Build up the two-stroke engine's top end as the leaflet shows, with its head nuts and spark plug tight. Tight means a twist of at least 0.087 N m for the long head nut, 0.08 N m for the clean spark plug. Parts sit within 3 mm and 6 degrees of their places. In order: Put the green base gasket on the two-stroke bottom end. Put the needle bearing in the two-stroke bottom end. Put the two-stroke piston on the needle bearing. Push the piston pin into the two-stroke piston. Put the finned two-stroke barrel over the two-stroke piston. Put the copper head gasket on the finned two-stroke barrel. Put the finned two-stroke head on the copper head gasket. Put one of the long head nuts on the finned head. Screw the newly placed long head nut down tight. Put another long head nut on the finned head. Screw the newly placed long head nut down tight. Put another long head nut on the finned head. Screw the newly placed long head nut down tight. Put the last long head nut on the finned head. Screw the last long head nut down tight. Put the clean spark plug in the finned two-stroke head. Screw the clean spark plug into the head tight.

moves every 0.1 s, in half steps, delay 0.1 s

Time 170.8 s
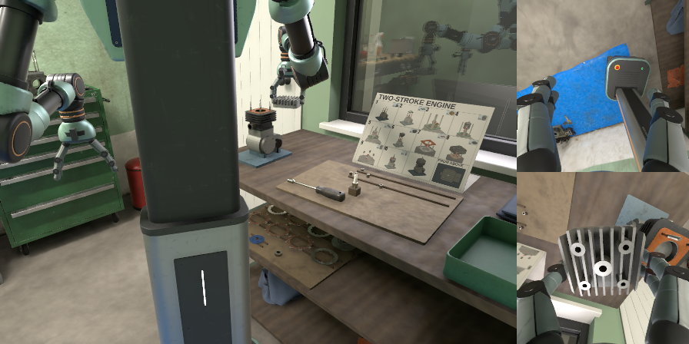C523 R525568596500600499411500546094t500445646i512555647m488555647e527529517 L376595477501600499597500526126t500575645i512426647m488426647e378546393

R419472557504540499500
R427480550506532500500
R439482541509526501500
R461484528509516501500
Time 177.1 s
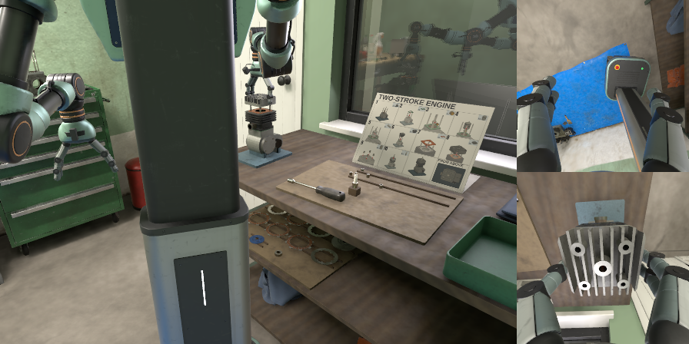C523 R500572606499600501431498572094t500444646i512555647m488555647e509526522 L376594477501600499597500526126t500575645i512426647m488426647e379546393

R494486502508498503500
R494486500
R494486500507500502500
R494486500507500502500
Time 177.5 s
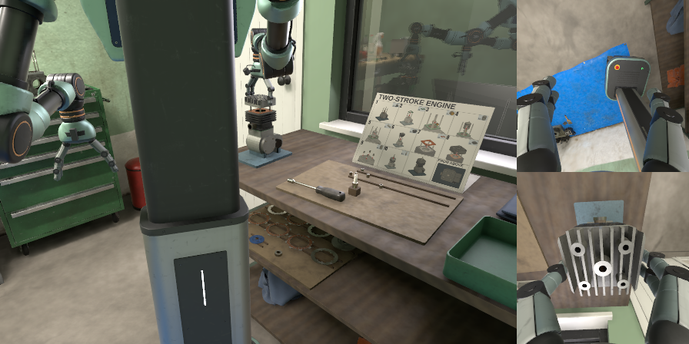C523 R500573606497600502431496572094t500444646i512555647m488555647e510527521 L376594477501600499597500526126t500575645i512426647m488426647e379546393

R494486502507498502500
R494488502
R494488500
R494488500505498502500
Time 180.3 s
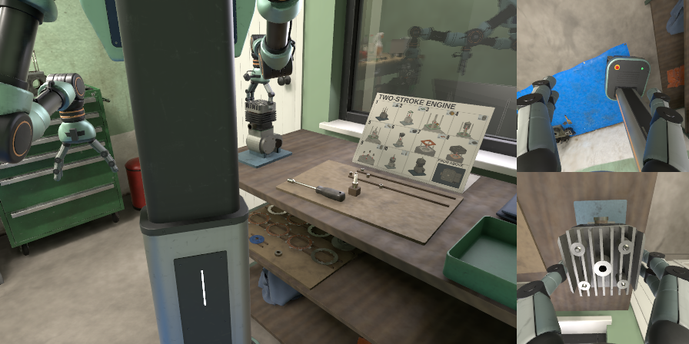C523 R500578606498600501429498570094t500444646i512555647m488555647e509527521 L376595477501600499597500526126t500575645i512426647m488426647e379546393

R496482501507498502500
R494482502506502500500
R494484502506506498500
R494482502506508498500
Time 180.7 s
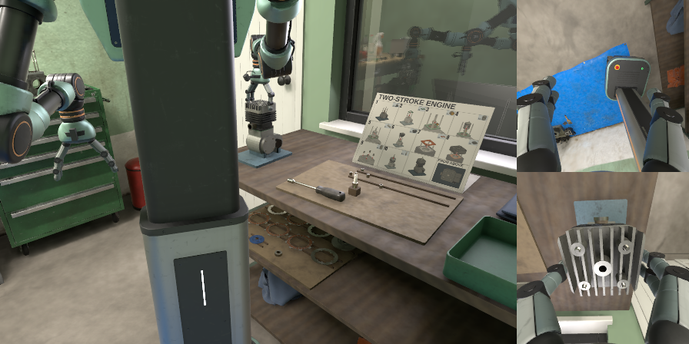C523 R501579606499600500431499572094t500444645i512555647m488555647e509527522 L376595477501600499597500526126t500575645i512426647m488426647e379546393

R494478502506508500500
R494480502
Rt500539495i500468498m500468498
R495482504509496501500t500537494i500470497m500469497
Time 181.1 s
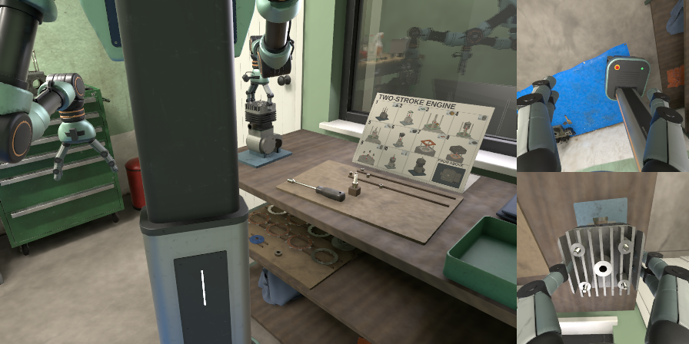C523 R500579606500600499434500575088t500448646i512552647m488552647e508526522 L376594477501600499597499526126t500575645i512426647m488426647e379546393

R495484504509492501500 L487504494
R495482504507492502500
Rt500539494i500469497m500469497
hold
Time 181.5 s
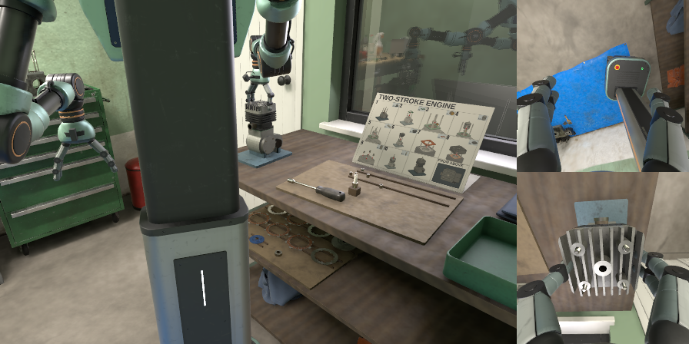C523 R500579606499600499431500572087t500448645i512552646m488552647e508526522 L376595477501600500597499526126t500575645i512426647m488426647e379546393

R493484505509500501500t500539493i500468496m500468496
R495476504
Ri500468497
hold
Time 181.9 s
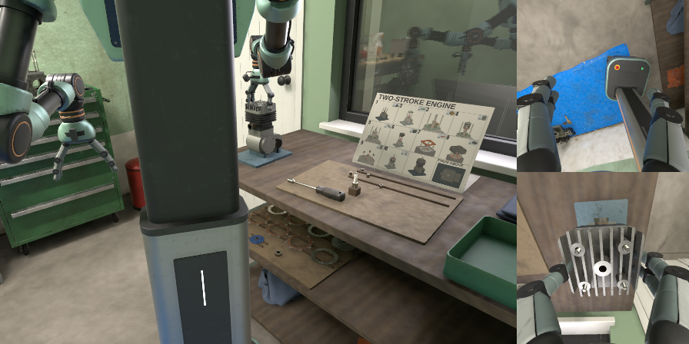C523 R500579606499600500431499573087t500447645i512551646m488552646e509526522 L376595477501600499597500526126t500575645i512426647m488426647e379546393

R495476504506498500500m500468497
hold
R495478504509498501500
R494480507
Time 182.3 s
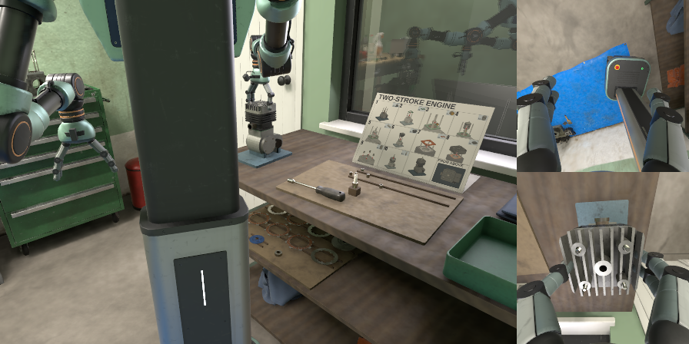C523 R500579606499600499431500572087t500448645i512552646m488552646e509526522 L376594477501600499597499526126t500575645i512426647m488426647e379546393

R494482507
hold
R494482507
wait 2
R496476506
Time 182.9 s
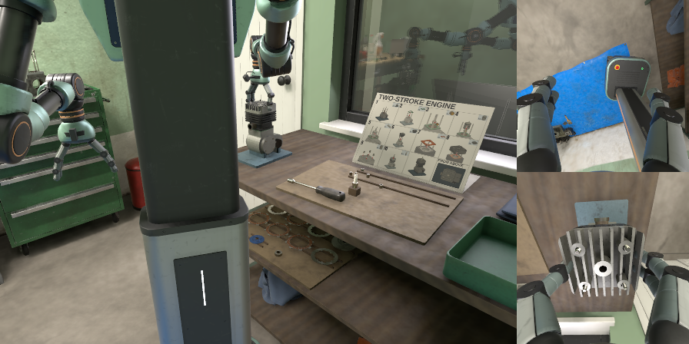C523 R500579606499600499431500572087t500448645i512552646m488552646e508526522 L376595477501600500597500526126t500575645i512426647m488426647e379546393

hold
hold
hold
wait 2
R495476504
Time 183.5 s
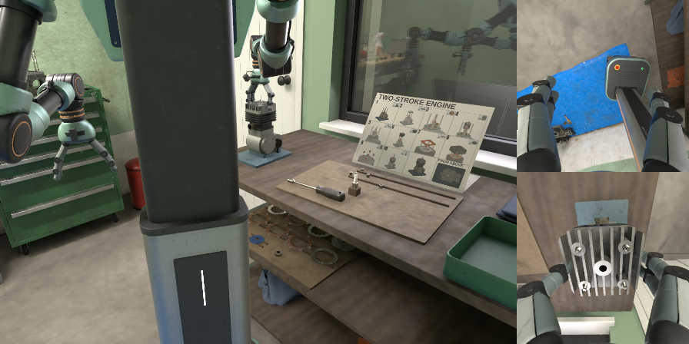C523 R501578606499600499431500572087t500448645i512552647m488552647e509526522 L376594477501600500597499526126t500575645i512426647m488426647e379546393

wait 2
R495478504
Rt500537495i500469497m500469497
Rt500517500i500485500m500485500
Rt500499500i500500501m500500501
Rt500498500i500501500m500501500
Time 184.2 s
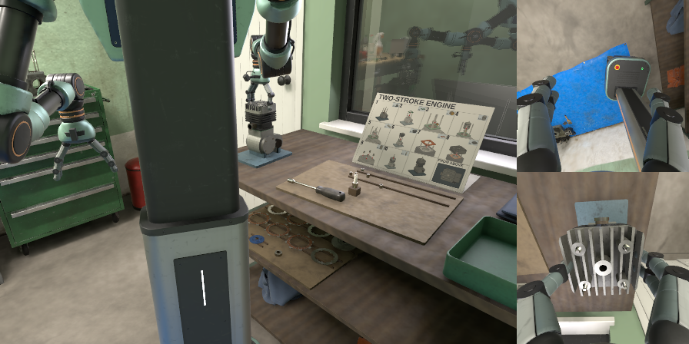C523 R501578606499600499431500572089t500447645i512553647m488553647e509526522 L376595477501600499597499526126t500575645i512426647m488426647e379546393

Rt500497500i500502500m500502500
R494476507t500494500i500503500m500503500
Rt500488500i500512500m500512500
Rt500490500
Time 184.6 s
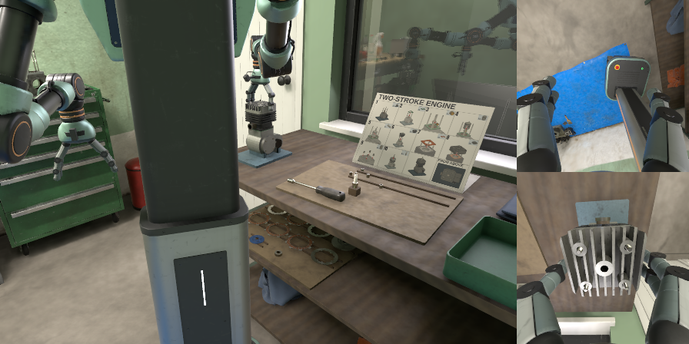C523 R501579605499600499431500572103t500440645i512560647m488560647e509526522 L376594477501600499597500526126t500575645i512426647m488426647e379546393

Rt500494500i500506500m500506500
Ri500499500m500499500
Ri500498500m500498500
R493462505
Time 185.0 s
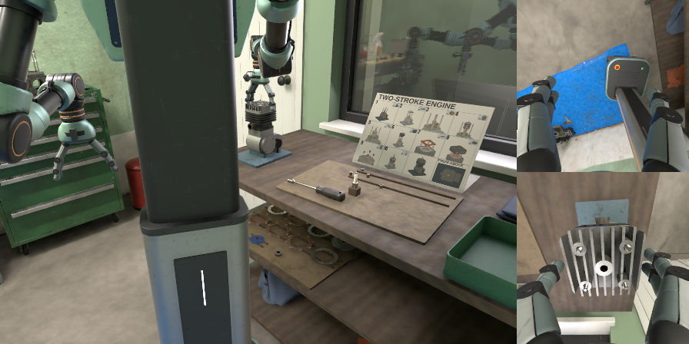C523 R501579606499600499431500572114t500434645i512565647m488565647e509526522 L376594477501600499597499526126t500575645i512426647m488426647e379546393

R495438504t500502501
R517426494506500500500t500511501i500491500m500492500
R552426480504500500500t500512500i500488500m500488500
R588444466504500500500i500489500m500489500
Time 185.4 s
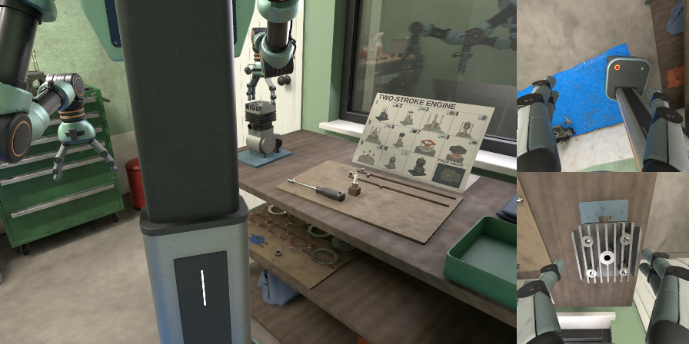C523 R506569603499600499431500573098t500442646i512557647m488558647e513527521 L376595477501600499597499526126t500575645i512426647m488426647e379546393

R606468459504500500500t500506500i500489500m500489500
R618488455504502499500t500504500i500488498m500488498
R617500453t500505500i500488494m500488494
R607518450t500507500i500488488m500488489
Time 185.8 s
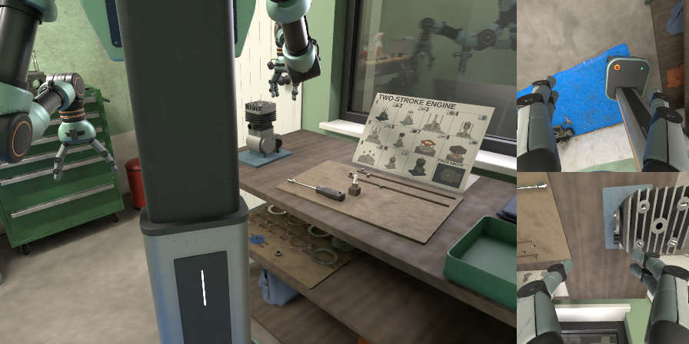C523 R530567594499600499432500573077t500449646i512542645m488543645e535530513 L376594477501600499597500526126t500575645i512426647m488426647e379546393

R597544446502502499500t500508497i500488486m500488486
R585566444t500509494i500489490m500489490
R584576440502502499500t500509490i500490495m500490494
R580578435t500512487i500490498m500490498
